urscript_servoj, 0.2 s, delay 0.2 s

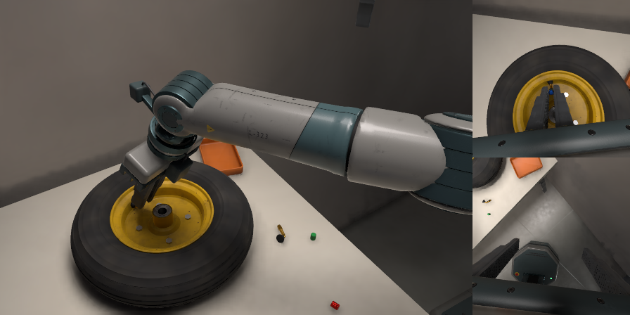R joints 129 19 -107 75 -54 97 -127, 629 -100 330, 0 0 -100, 0 -100 0, 128. L joints 100 17 -118 29 119 -61 169, 936 281 89, 42 -11 -90, -32 -95 -4, 10. Torso joints 564. Camera 616 775 654, 22 -73 -64, -95 -30 1
servoj([2.2519, 0.3255, -1.8730, 1.3036, -0.9430, 1.6900, -2.2240]) # right
rq_move(0) # right
servoj([1.7379, 0.2891, -2.0534, 0.5062, 2.0689, -1.0607, 2.9535]) # left
rq_move(234) # left
set_torso([0.564])

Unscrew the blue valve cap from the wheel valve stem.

servoj([1.7386, 0.2859, -2.0545, 0.5009, 2.0683, -1.0692, 2.9449]) # left
rq_move(204) # left
